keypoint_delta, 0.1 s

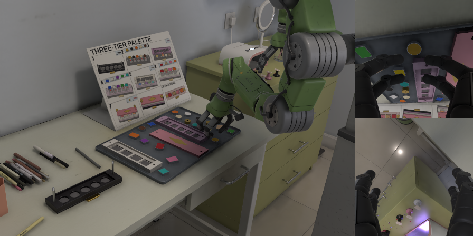R 425 512 1522, 0 100 0, -100 0 -2, 126, tips 18 -74 147, 18 74 147, -18 74 147, -18 -74 147. L 159 660 1253, -18 97 19, -73 0 -68, 30, tips 18 23 131, 18 -23 131, -18 -23 131, -18 23 131. Base. Camera 695, 3 44 90, 100 -6 0

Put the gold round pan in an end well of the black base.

R500500500 L500515500497499497503499503t500500500i500500499m500500499r500500499
